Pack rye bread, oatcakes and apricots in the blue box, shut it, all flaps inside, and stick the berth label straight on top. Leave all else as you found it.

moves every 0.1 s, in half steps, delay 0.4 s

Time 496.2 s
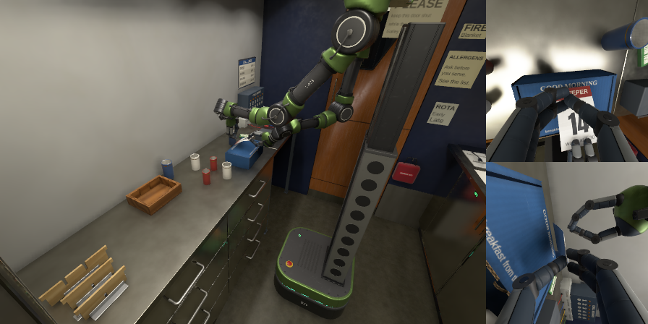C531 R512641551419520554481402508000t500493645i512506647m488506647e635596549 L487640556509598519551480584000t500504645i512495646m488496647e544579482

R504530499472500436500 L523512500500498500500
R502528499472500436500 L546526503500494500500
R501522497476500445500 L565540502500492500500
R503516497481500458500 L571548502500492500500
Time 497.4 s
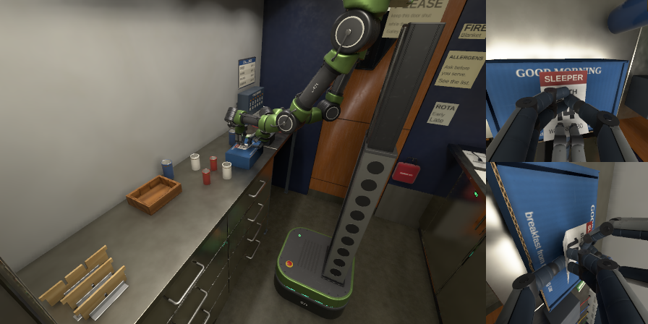C531 R514651551446573542432433529000t500493645i512507647m488506647e617594546 L500652557508598519547480586000t500504645i512495646m488496647e553585478

Rt500496499i500505500m500505500 Lt500486493i500509497m500509496
Rt500493499i500507500m500507500
Rt500493499 Li500507497
hold
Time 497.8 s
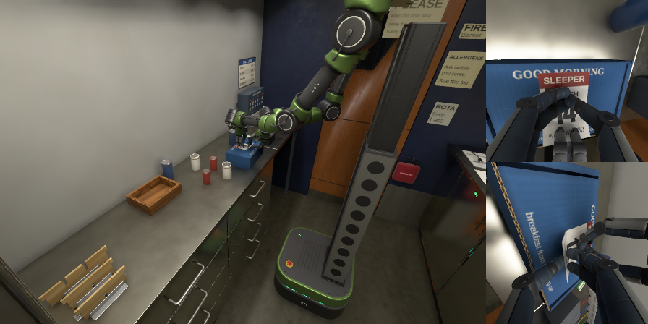C531 R514651551446573543432433529000t500491646i512507647m488507647e617594546 L500653557508598520547479586000t500505644i512496645m488498645e553584479

Rt500497499
hold
hold
R506498500t500501500
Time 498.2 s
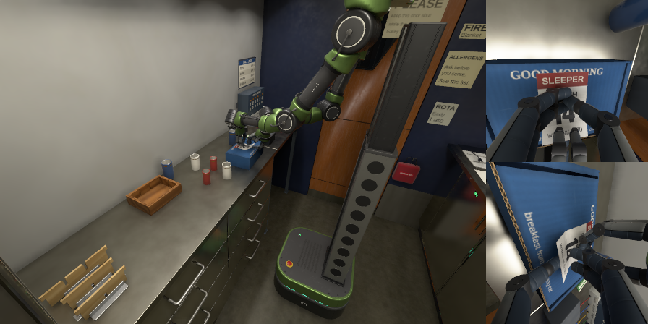C531 R514651551446573542432433529013t500484646i512514647m488513647e617594546 L500653558508598520547479586000t500503643i512498645m488499645e553584479

R508498497
Rt500502500
R508500497
hold
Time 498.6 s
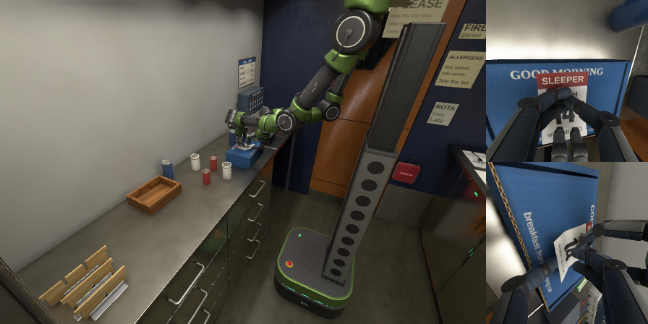C531 R514651551446573542432433529017t500481645i512515647m488515647e617594546 L500653558508598520547479586000t500503643i512498645m488499645e553584479

Rt500501500
R506498498t500501500
Rt500501500
hold
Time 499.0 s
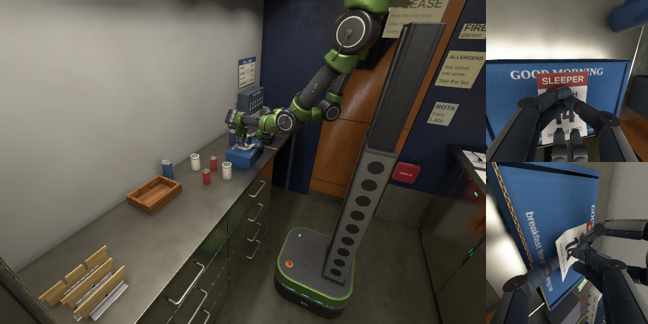C531 R514651551446573542432433529015t500483645i512515647m488515647e617594546 L500653558508598520547479586000t500503643i512498645m488499645e553584479

hold
R504498499
hold
hold
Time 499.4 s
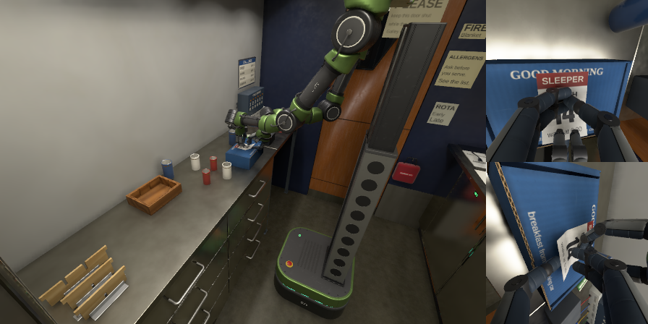C531 R515651550446573542432433529014t500484646i512515647m488515647e618594546 L500653558508598520547479586000t500503643i512498645m488499645e553584479

R504500499
hold
R504500499
hold
R503500501
hold
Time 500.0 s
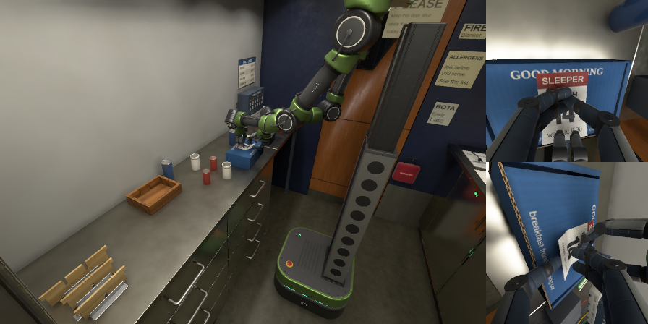C531 R515651550446573542432433529014t500484645i512515647m488515647e618594546 L500653558508598520547479586000t500503643i512498645m488499645e553584479

hold
hold
hold
hold
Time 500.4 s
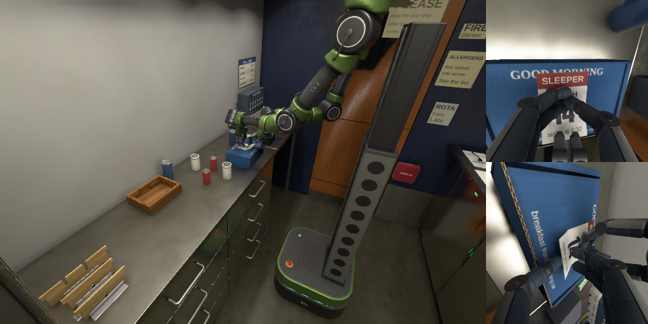C531 R516651550446573542432433529014t500484645i512515647m488515647e618594546 L500653558508598520547479586000t500503643i512498645m488499645e553584479

R520500491
R541500483
R561498480
R572494487t500496500i500504500m500504500
R590488508499500503500t500487500i500512500m500512500
R608482533499498504500t500482500i500517500m500518500 L505514496
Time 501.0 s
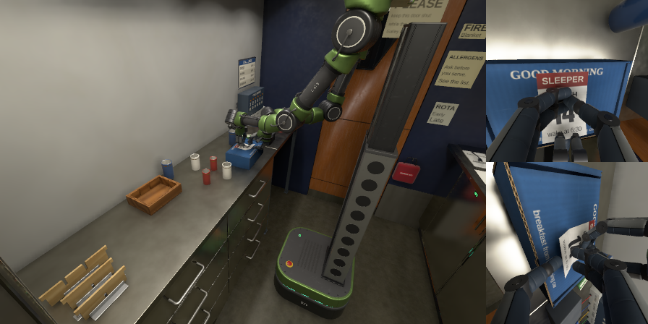C531 R517651549446573543432433529014t500484645i512515647m488515647e619594546 L500653558508598520547479586000t500503643i512498645m488499645e553584479

R614476569502494516500 L507498495
R609472596502488529500m500509500 L514480491
R599470615504484539500 L540474481
R590470618505484543500 L566472470m500509496
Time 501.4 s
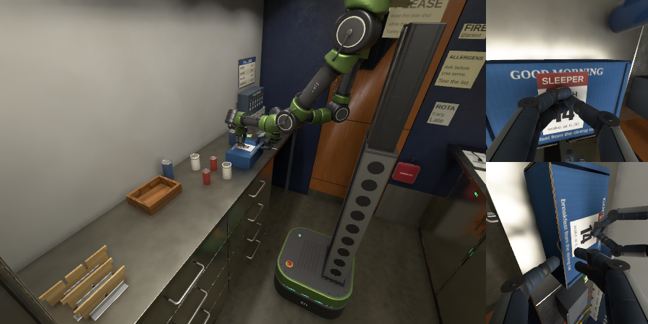C531 R530650548446573542432433529027t500477646i512522647m488521647e629596548 L500653558508598520547479586000t500503643i512498645m488499645e553584479

R575474602505486538500 L577490466
R558480577505490530500 L568506469
R533488545502494518500 L542524481
L519534489
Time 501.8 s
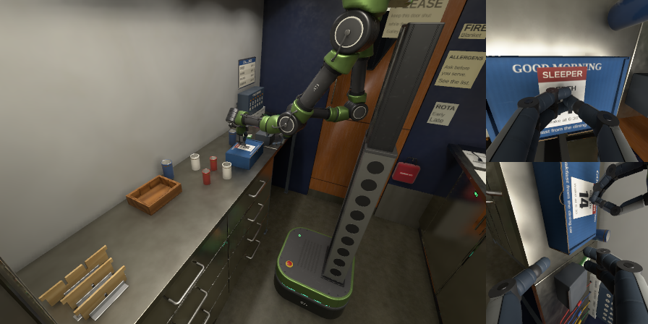C531 R546646564433563538442423525050t500466645i512533647m488533647e657594551 L503651556508598519547479586000t500503644i512497645m488498645e555586477

R501500508501500504500 L505528496
Lt500494498i500503499m500505498
Lt500500501i500498501m500500501
L503500497t500495498i500502500m500504499
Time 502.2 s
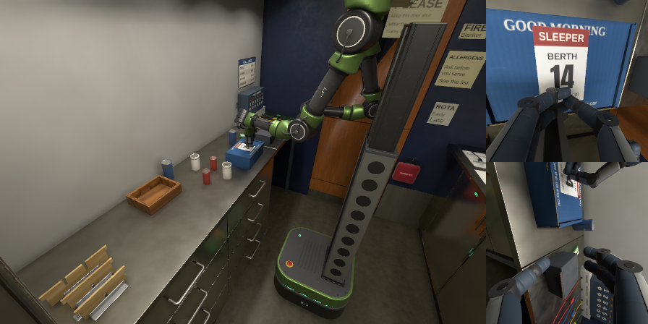C531 R556642576421551535453414520050t500466645i512533647m488533647e674588541 L514652552508598519547480586000t500503644i512497645m488498645e565591470

L501478496t500489494i500506497m500508496
L497450486
L484422455t500497497i500499499m500500498
L471414415t500514501i500485501m500485501
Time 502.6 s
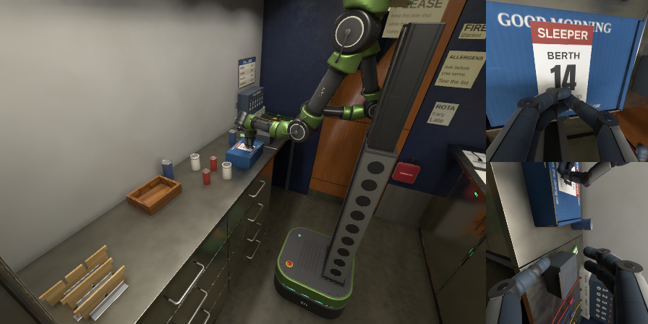C531 R555642577421550535454413520050t500466645i512533647m488533647e674588540 L513654552508598519547479586000t500504645i512497645m488498646e565591470

L461420380t500520502i500483501m500482501
L456432367t500522502i500478502m500477502
L461448380t500517501m500483501
L468462405m500490500
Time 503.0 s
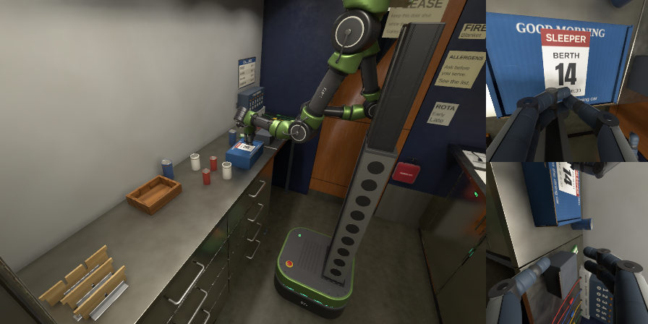C531 R555642577421550535454413520050t500466645i512533647m488533647e675588540 L512646548508598519547480586000t500503643i512496645m488497645e566592469

L481478443
R502500499 L490488474t500501500i500498500
hold
hold
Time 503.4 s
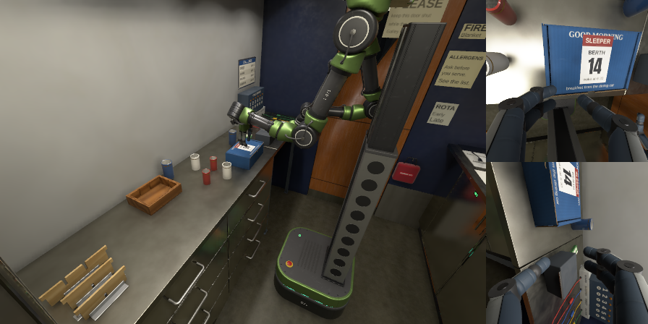C531 R555642577421550535454413520050t500466645i512533647m488533647e675588540 L505635528508598520547479586035t500526645i512475647m488475647e568593462

hold
hold
hold
hold
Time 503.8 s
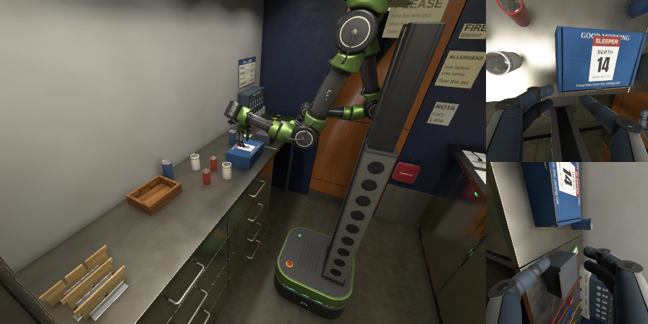C531 R555642577421550535454413520050t500466645i512533647m488533647e675588540 L503633523508598519547479586040t500529645i512472647m488472646e568593460

hold
hold
hold
hold
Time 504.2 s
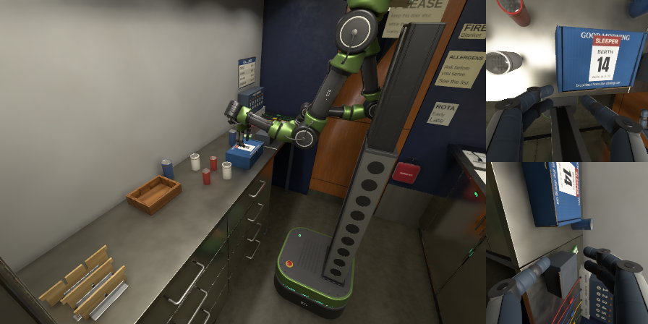C531 R555642577421550535454413520050t500466645i512533647m488533647e675588540 L503633523508598519547480586040t500529645i512472647m488472646e567593460

hold
hold
hold
hold
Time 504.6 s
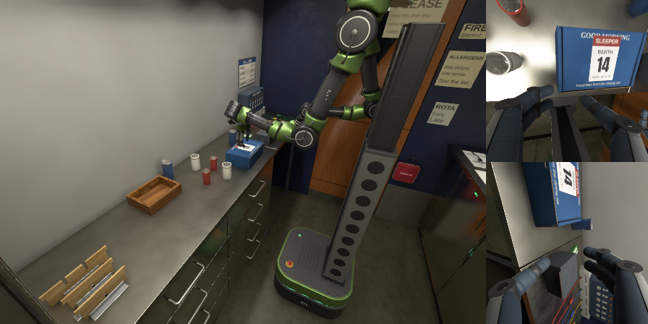C531 R555642577421550535454413520050t500466645i512533647m488533647e675588540 L503633523508598519547480586040t500529645i512472647m488472646e567593460

done
